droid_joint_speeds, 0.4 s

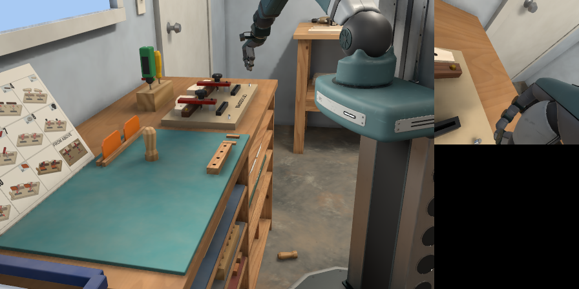R joints 89 54 72 16 -1, 95 -728 902, -2 -1 -100, 3 -100 1, 0, tips 15 40 121, 20 50 121, 6 45 69. Torso joints 638. Base. Camera 671 857 1284, -24 -89 -39, -96 27 -3

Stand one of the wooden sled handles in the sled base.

[0.00, 0.00, 0.00, 0.00, 0.00, 0.84, -0.001, -0.050, 0.009, -0.009, 0.050, 0.012, 0.000, 0.000, 0.000, 0.000, 0.000, 0.000, 0.000]
